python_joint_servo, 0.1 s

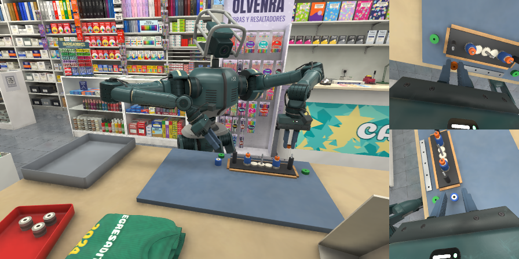R joints 103 72 -108 139 -101 45 14, 378 -145 117, 37 53 -77, 83 -56 1, 36. L joints 109 29 -110 92 -73 80 27, 486 120 120, 0 0 -100, -53 -85 0, 17. Torso joints 365. Base. Camera 1043 -482 454, -88 32 -35, 34 94 1
right.servo_j([1.800, 1.261, -1.879, 2.418, -1.759, 0.778, 0.243])
right.gripper.move(0.036)
left.servo_j([1.908, 0.504, -1.917, 1.612, -1.282, 1.392, 0.474])
left.gripper.move(0.017)
torso.move(0.365)
base.move(0.000, 0.000, 0.000)

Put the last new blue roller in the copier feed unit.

right.servo_j([1.729, 1.213, -1.905, 2.405, -1.857, 0.726, 0.269])
left.gripper.move(0.000)
